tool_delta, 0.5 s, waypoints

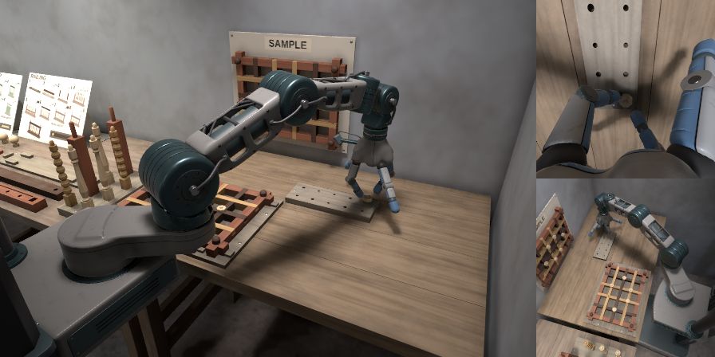R 260 552 916, 0 100 0, 96 0 30, 32, tips 0 -26 158, 124 0 138, 0 25 157, -124 0 138. Base. Camera 1410, -1 48 87, 100 3 0

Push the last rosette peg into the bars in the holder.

R501501517t500500500i500500500m500500500r500500500 B500500500
